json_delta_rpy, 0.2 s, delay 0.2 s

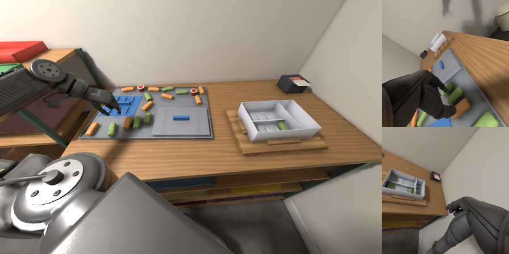R 398 -316 390, 0 0 -100, 100 0 0, 81, tips 13 -10 103, 18 89 104, 3 90 105, -11 90 102, -24 88 86. L 270 519 122, 13 5 -99, -67 74 -5, 20, tips 12 -16 105, 12 -62 106, 5 -36 62, -8 -33 55, -18 -33 50. Base. Head 33 48. Camera 116 43 471, 56 36 -75, 54 -84 0

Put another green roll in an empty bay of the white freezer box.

{"right": {"position": {"x": -0.1, "y": 0.3, "z": 0.1}}, "left": {"position": {"x": -1.7, "y": 3.0, "z": -15.8}, "rotation": {"roll": 0.3, "pitch": 0.0, "yaw": 1.1}, "grip": 0.24}}
